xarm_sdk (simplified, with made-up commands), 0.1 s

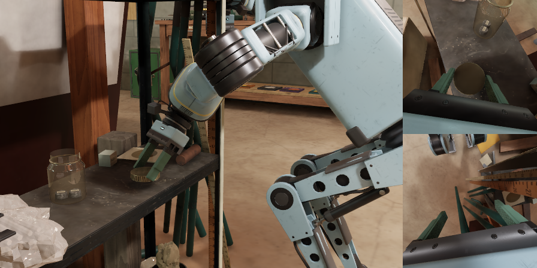R 432 10 289, 0 0 -100, 0 100 0, 110. L 399 480 44, 32 53 -79, 86 -52 1, 68. Camera -207 1316 401, 46 -85 -25, -88 -48 0
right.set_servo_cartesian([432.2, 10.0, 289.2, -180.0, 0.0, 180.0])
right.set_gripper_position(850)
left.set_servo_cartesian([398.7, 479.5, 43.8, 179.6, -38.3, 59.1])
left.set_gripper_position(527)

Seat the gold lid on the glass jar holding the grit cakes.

right.set_servo_cartesian([432.1, 9.9, 289.1, -180.0, 0.0, 180.0])
left.set_servo_cartesian([403.6, 485.9, 89.8, 179.8, -38.2, 59.0])
left.set_gripper_position(454)
